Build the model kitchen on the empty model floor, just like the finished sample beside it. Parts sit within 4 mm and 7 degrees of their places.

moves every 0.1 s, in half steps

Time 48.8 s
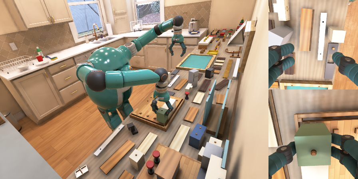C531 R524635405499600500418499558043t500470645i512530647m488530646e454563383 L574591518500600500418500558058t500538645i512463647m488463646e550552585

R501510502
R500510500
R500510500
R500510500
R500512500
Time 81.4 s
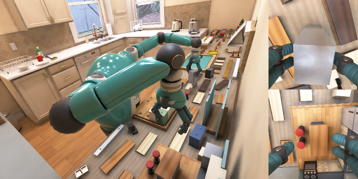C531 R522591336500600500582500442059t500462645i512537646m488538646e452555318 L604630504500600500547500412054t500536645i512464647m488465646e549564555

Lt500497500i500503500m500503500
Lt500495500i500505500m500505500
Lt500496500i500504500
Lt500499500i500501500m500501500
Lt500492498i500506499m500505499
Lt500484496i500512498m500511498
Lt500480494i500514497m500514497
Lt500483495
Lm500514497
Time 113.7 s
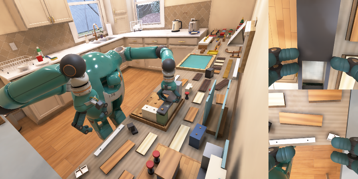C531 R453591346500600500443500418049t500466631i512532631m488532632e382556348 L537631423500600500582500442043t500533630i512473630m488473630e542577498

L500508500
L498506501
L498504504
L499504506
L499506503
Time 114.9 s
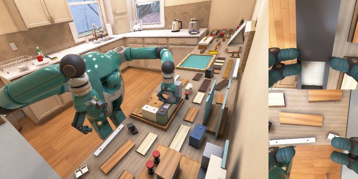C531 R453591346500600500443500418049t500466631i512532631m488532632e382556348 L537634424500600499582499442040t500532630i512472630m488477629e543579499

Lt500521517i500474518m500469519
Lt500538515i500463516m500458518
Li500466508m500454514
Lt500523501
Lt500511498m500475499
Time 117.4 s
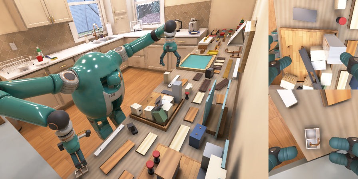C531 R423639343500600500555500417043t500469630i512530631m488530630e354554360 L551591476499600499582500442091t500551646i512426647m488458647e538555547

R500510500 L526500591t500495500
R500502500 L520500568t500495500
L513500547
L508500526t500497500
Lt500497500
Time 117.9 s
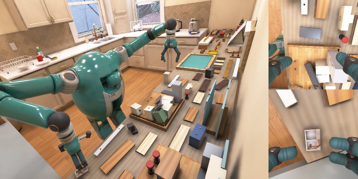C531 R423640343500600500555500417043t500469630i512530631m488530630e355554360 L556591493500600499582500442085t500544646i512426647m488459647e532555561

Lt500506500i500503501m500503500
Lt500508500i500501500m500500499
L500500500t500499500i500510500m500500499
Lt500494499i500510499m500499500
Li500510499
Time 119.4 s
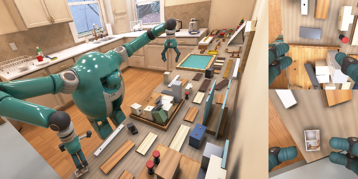C531 R424639344500600500555500417043t500469630i512530631m488530630e355554359 L556591492501600499582499443069t500543645i512456647m488459647e532555560

R552458505 L480500450495490489500
R573440508 L470502428493486486500
R588424508 L462502410488482482500e520490455
R593412509499500503500e579520460 L457500399484480480500e524492443
R580408510 L455500395482480478500e526494429
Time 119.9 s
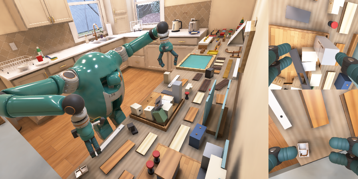C531 R444621345500600500555500417043t500469630i512530631m488530630e369560350 L547591471517598491588481456068t500543645i512458647m488458647e537554549

R558408506 L456502397484480480500e525494417
R534410503 L454500398482480481500e520492409
R516414501 L453500396481482479500e515492402
R503424501 L453500396479482480500e508490395
R500440500 L454504394479482480500e501492388
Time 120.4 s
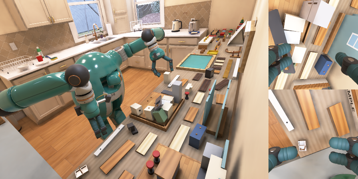C531 R453597347499600500555500417043t500469630i512530631m488530630e380557348 L535592443538590479588458477068t500543645i512458647m488458647e542552523

R500458500 L457500396478482481500e491492388
R500476500 L456500397478482481500e482492389
R500494500 L454504398478484481500e473496387
L455500400476484483500
L463502411478486486500
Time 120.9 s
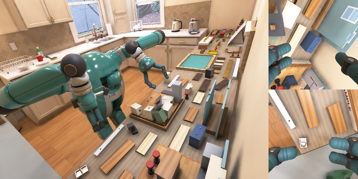C531 R453591347499600500555500417043t500469630i512530631m488530630e382556348 L524591417555578470581442499068t500543645i512458647m488458647e535550492

L471502430482490488500
L480500453487494492500
L489500474492498496500
L495500489
hold
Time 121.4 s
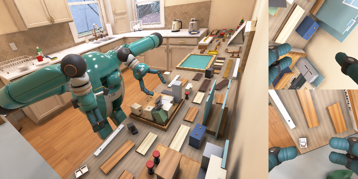C531 R453591347499600500555500417043t500469630i512530631m488530630e382556348 L518592402563569465576437513068t500543645i512458647m488458647e530551480

L501500502500500500500
hold
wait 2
B498502500
B492508500
B485516500
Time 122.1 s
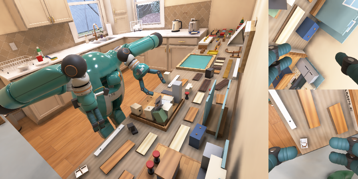C531 R452592348499600500555501417043t500469630i512530631m488530630e381556350 L518592404563569465576437512068t500543645i512458647m488458647e529551482

B479523501
B474527501
B470531501
B469532500
B469532500
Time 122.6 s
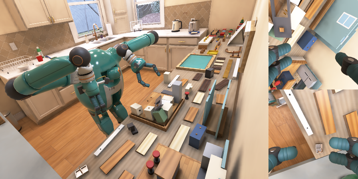C531 R449591371499600500556500417043t500469630i512530631m488530630e379556370 L514592427563569465576437513068t500543645i512458647m488458647e526551503

L500500500 B471530501
B475527501
B480522500
B486515500
R501502494 B492508500
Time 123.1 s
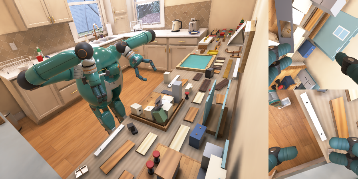C531 R447591389499600499556500417043t500469630i512530631m488530630e376556389 L512591445563569465576437513068t500543645i512458647m488458647e524551521

hold
hold
hold
hold
hold
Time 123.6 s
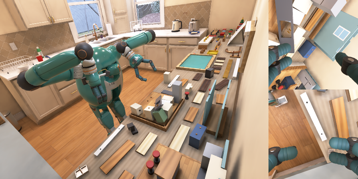C531 R447591388499600500556500417043t500469630i512530631m488530630e376556389 L512592444563569465576437513068t500543645i512458647m488458647e524551522

hold
hold
hold
L503508498
L503520498
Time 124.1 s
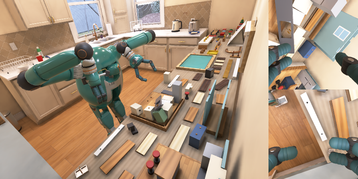C531 R447591388499600500556500417043t500469630i512530631m488530630e376556389 L513593444563569465576437513068t500543645i512458647m488458647e524551522

L502540496
L501558497
L500572500
L500580500
L500582500
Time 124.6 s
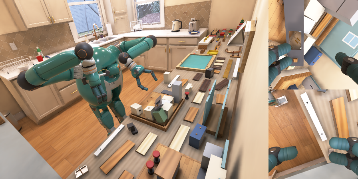C531 R447591388499600500556500417043t500469630i512530631m488530630e376556389 L513611443563569465576437513068t500543645i512458647m488458647e525561520

L500580500
L500576500e502538492
L501564502
L500544500
L500526500
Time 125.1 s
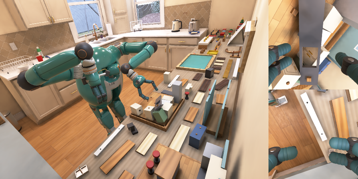C531 R447591388499600500556500417043t500469630i512530631m488530630e376556389 L513627443563569465576437513068t500543645i512458647m488458647e526571518

L500512500
R500500500 L500504500
hold
hold
L508508497
L514516493
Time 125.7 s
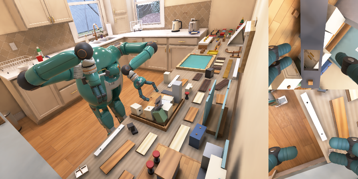C531 R447591388499600500556500417043t500469630i512530631m488530630e376556389 L514630443563569465576437513068t500543645i512458647m488458647e526572518

L516520491
L516520491
L516520491502498499500
L516520491t500496500i500504500m500504500
L516520491500500500500i500503500m500503500
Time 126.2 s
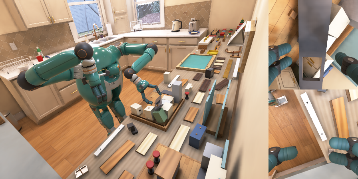C531 R447591388499600500556500417043t500469630i512530631m488530630e376556389 L518635441564569466576436513065t500542645i512459647m488460647e526576518

L516518491t500497500i500503500m500503500
L516518491t500495500i500504500m500504500
L516518491t500490499i500508499m500508499
L511512495t500499500i500501500m500501500
Lt500502500m500498500
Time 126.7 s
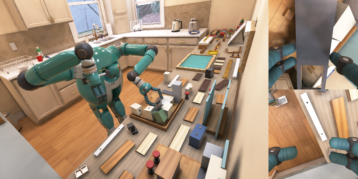C531 R447591388499600500556500417043t500469630i512530631m488530630e376556389 L522639439563569466576437513053t500535645i512465646m488465646e526579518

hold
Lt500495500i500505500m500505500
Lt500495500i500505500m500508500
Li500505500m500510500
Lt500495500i500505500m500505500
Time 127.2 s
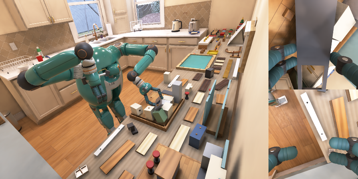C531 R447591388499600500556500417043t500469630i512530631m488530630e376556389 L522639439563569466576437513048t500534645i512468647m488469647e526579518

Lt500500501i500505500m500499500
Lt500498500i500502500m500502500
Lt500492498i500505498m500507498
Lt500485496i500510497m500512497
Lt500484495i500511497m500513497
Lt500484496i500512498
hold
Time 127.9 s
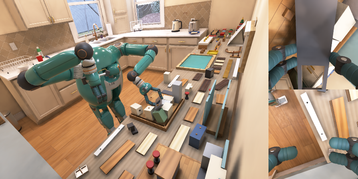C531 R447591388499600500556500417043t500469630i512530631m488530630e376556389 L522639439563569466576437513045t500532645i512470646m488470646e526579518

hold
L500498500
L499494498
L501488497
L502484499
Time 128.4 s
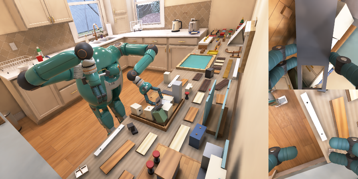C531 R447591388499600500556500417043t500469630i512530631m488530630e376556389 L522637438563569466576437513045t500532645i512470646m488470646e526578518

L502478499
L502474499e498478501
L502468499
L500466500
L500464500
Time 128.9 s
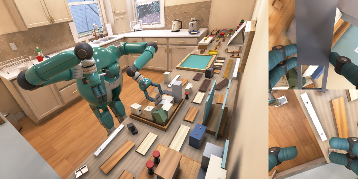C531 R447591388499600500556500417043t500469630i512530631m488530630e376556389 L522629438563569466576437513045t500532645i512470646m488470646e526573519

L500464500
L500470500
L500480500
L500490500
hold
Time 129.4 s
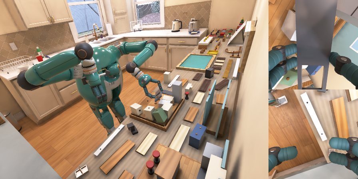C531 R447591388499600500556500417043t500469630i512530631m488530630e376556389 L522623438563569466576437513045t500532645i512470646m488470646e526569519

hold
L504490509501500502500
L509478520504502502500
L518476541505504504500
L526482560509504506500
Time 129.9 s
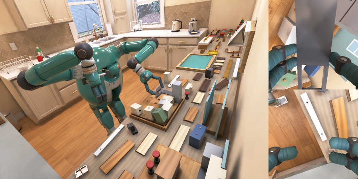C531 R447591388499600500556500417043t500469630i512530631m488530630e376556389 L525620445561572467578438510045t500532645i512470646m488470646e529567525

L532488575511506509500e532478578
L538494583514508510500e531478591
L540498589514510510500e528484597
L540500589512510511500e521488602
L540500589512508511500e513490600
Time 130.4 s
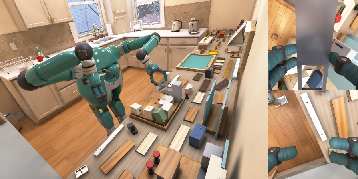C531 R447591388499600500556500417043t500469630i512530631m488530630e376556389 L535619468552581471583445496045t500532645i512470647m488470646e537562549

L538496588514508510500e505486599
L538500588514510510500e499490598
L538500588512510511500e493490599
L540498587512510511500
L540498587512510511500
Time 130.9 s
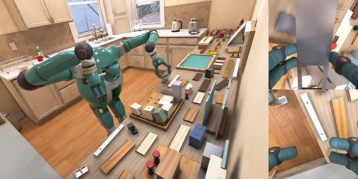C531 R447591388499600500556500417043t500469630i512530631m488530630e376556389 L546619492541588477587455481045t500532645i512470647m488470646e536559577

L538500588511510512500
L540498589511510512500
L540498589512510511500
L540498589511510509500
L540498587510512510500
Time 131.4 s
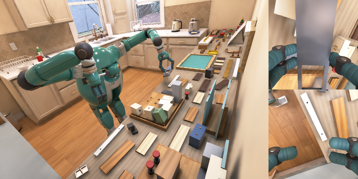C531 R447591388499600500556500417043t500469630i512530631m488530630e376556389 L557618517530594483589466469045t500532645i512470647m488470646e528558598

L541498588511512512500
L540500589511512512500
L538500588510512510500
L538498588510510510500
L538498588511510512500
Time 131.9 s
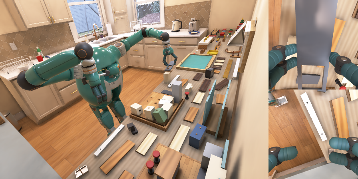C531 R447591388499600500556500417043t500469630i512530631m488530630e376556389 L568618541517598490588480457045t500532645i512470647m488470646e520557611

L540500589511512512500
L541502588508512512500
L540512589508512512500
L537526586508512512500e497502502
L534546578508510512500e507506495
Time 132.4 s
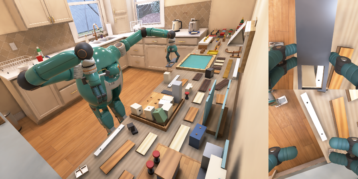C531 R447591388499600500556500417043t500469630i512530631m488530630e376556389 L578623565504600496584494446045t500532645i512470647m488470646e517557614

L532560568507510510500e510512493
L522570550506508505500
L514574531504504502500
L507576514
L502574503
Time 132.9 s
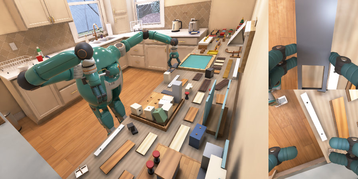C531 R447591388499600500556500417043t500469630i512530631m488530630e376556389 L583640574500600499582500442045t500532645i512470647m488470646e521562612

L500568500
L500560500
L500544500
L500528500
hold
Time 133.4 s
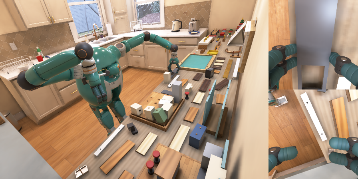C531 R447591388499600500556500417043t500469630i512530631m488530630e376556389 L583655575500600499582500442045t500532645i512470647m488470646e523567610

L500502500
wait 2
L500502500
L500506500
L502508499501502502500
L503508501
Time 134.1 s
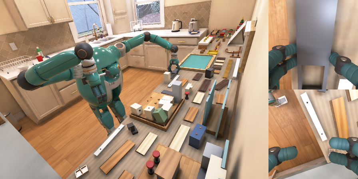C531 R447591388499600500556500417043t500469630i512530631m488530630e376556389 L583656574500600500581500442045t500532645i512470647m488470646e524568610

L503510501
L501510502
L500500500
hold
hold
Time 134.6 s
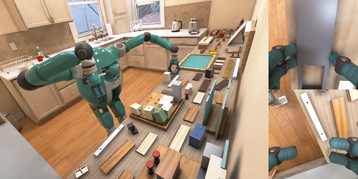C531 R447591388499600500556500417043t500469630i512530631m488530630e376556389 L583657575499600500581501442045t500532645i512470646m488470646e524568609

hold
hold
hold
Lt500491498i500507499m500508499
Lt500498500i500501500m500501500
Lt500501500i500499500m500499500
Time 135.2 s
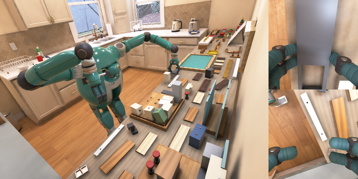C531 R447591388499600500556500417043t500469630i512530631m488530630e376556389 L583657575499600500581500442046t500533645i512469647m488469647e524568609

Lt500502500i500497500m500497500
Lt500503500i500496500m500496500
Lt500506500i500493500m500493500
Lt500506500i500492500m500493500
Li500492500m500495500
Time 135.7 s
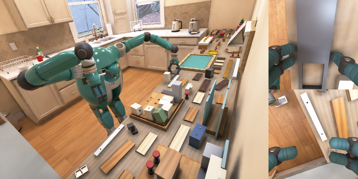C531 R447591388499600500556500417043t500469630i512530631m488530630e376556389 L583657575499600500581500442059t500539645i512462646m488463647e524568609

Lt500502500i500494500m500497500
Li500496500m500499500
hold
Li500501500
Li500503500
hold
Lm500499500
L499496498
L499484498i500502500
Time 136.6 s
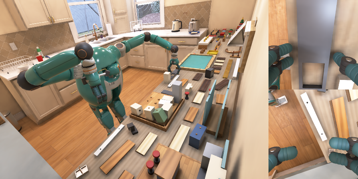C531 R447591388499600500556500417043t500469630i512530631m488530630e376556389 L583656574499600500581500442062t500540645i512460647m488461646e524568609

L497464492t500507500i500494500m500493500
L491438477t500512500i500489500m500488500
L484418455498498501500i500489500
L475410428
L469406405500496500500
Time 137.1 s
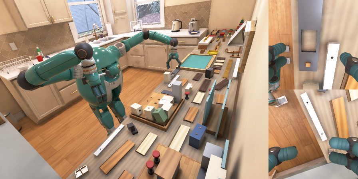C531 R447591388499600500556500417043t500469630i512530631m488530630e376556389 L579636562500600499582500443084t500551645i512450647m488450647e522563610

L464406391500496500500
L461408386
L460412385499496503500e527478447
L460420385
L461442386500496500500
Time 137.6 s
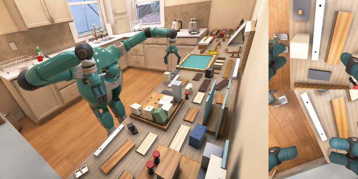C531 R447591388499600500556500417043t500469630i512530631m488530630e376556389 L567613531500600499584500446085t500552645i512449647m488449646e528557598

L461464386500496500500
L461486386
L461498386498496501500
L461500384
L462500385500496500500e514494403
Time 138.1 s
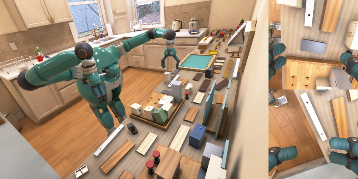C531 R447591388499600500556500417043t500469630i512530631m488530630e376556389 L556609500500600499586500449085t500552645i512450647m488449646e536557576

L460500385500496500500
L461498386500496500500
L461502386500496500500
L461500386
L461500386499496498500
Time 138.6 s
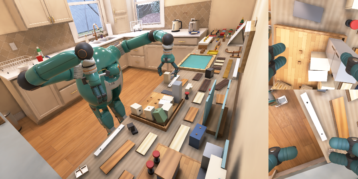C531 R447591388499600500556500417043t500469630i512530631m488530630e376556389 L545609469500600500588500452085t500552645i512450647m488449646e535556546

L461500386
L461504386498496501500
L462514392
L467534406499498498500
L475554428
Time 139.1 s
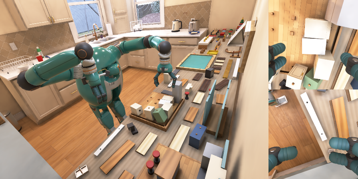C531 R447591388499600500556500417043t500469630i512530631m488530630e376556389 L535614441500600500589500454085t500552645i512450647m488449646e523560516

L485568454499498498500
L493566476
L499548491
L501530497
L500512500
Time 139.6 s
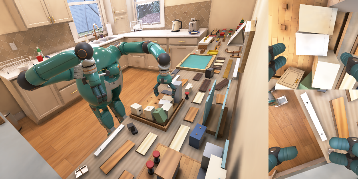C531 R447591388499600500556500417043t500469630i512530631m488530630e376556389 L533627436500600500589500455085t500552645i512450647m488449646e519568510

hold
hold
hold
L500514500
L500528500
L497534499
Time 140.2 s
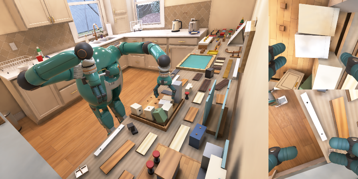C531 R447591388499600500556500417043t500469630i512530631m488530630e376556389 L533631436500600499589500455085t500552645i512450647m488449646e519570510

L497532499501500502500t500496500i500503500m500504500
L500532500t500494500
L500532500t500497500i500503500
L500532500t500495500i500503500m500503500
L498530501t500501500i500501500m500501500
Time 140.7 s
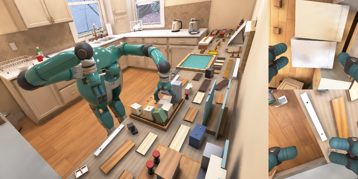C531 R447591388499600500556500417043t500469630i512530631m488530630e376556389 L533639436499600500589501455077t500547645i512452647m488453646e519575509

L500518500t500499500i500503500m500503500
L500506500t500502500i500500501m500499500
Li500499500m500499500
Lt500497500i500504500m500504500
Lt500496500i500510499m500505500
